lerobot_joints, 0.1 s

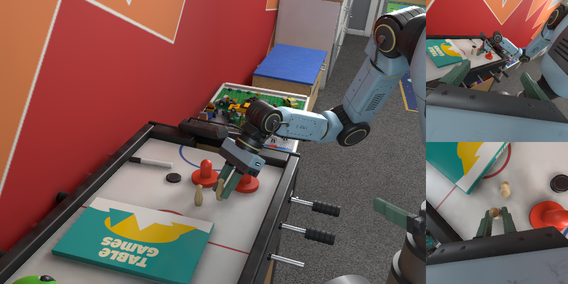R joints -10 22 8 120 -153 78 -4, 394 -332 741, 53 9 -84, 16 -99 0, 22. L joints 15 54 -20 132 118 -57 135, 298 103 999, -5 -97 -25, -99 2 11, 110. Torso joints 240. Camera 862 499 1416, -40 -77 -49, -90 43 6
{"right_j1.pos": -10.4, "right_j2.pos": 22.2, "right_j3.pos": 7.5, "right_j4.pos": 119.9, "right_j5.pos": -152.8, "right_j6.pos": 77.5, "right_j7.pos": -4.1, "right_grip.pos": 20, "left_j1.pos": 15.1, "left_j2.pos": 54.5, "left_j3.pos": -19.6, "left_j4.pos": 131.9, "left_j5.pos": 117.7, "left_j6.pos": -56.9, "left_j7.pos": 134.7, "left_grip.pos": 100, "t1.pos": 239.6}

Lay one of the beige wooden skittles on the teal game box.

{"right_j1.pos": -6.1, "right_j2.pos": 22.1, "right_j3.pos": 9.5, "right_j4.pos": 122.8, "right_j5.pos": -150.1, "right_j6.pos": 86.5, "right_j7.pos": 1.6, "right_grip.pos": 18, "left_j1.pos": 15.1, "left_j2.pos": 54.5, "left_j3.pos": -19.6, "left_j4.pos": 131.9, "left_j5.pos": 117.7, "left_j6.pos": -56.9, "left_j7.pos": 134.7, "left_grip.pos": 100, "t1.pos": 239.5}
